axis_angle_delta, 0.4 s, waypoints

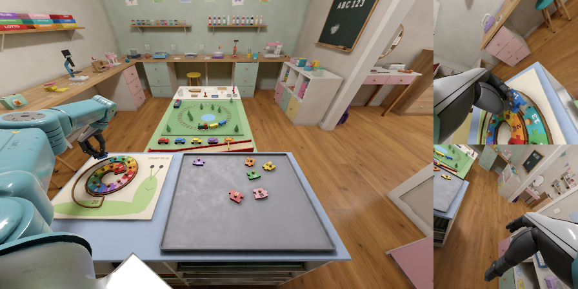R 311 -480 352, 0 0 -100, 100 0 0, 96, tips 15 -12 123, 21 106 124, 4 106 125. L 325 735 75, -9 -15 -98, 78 -63 2, 4, tips 15 -37 124, 24 -56 126, 7 -55 126. Base. Head 29 41. Camera 176 42 529, 66 37 -65, 49 -87 0

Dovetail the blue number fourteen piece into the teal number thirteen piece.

right position: 0.0 0.0 0.0; rotation: 0.98 -0.01 0.18 0.1
left position: 0.0 0.0 0.0; rotation: 0.87 -0.16 -0.47 0.1; gripper: 0.0; thumb: 0.0 -0.6 -0.2; index: -0.1 0.4 -0.1; middle: 0.0 0.3 -0.1
base: 0.0 -0.2 0.0
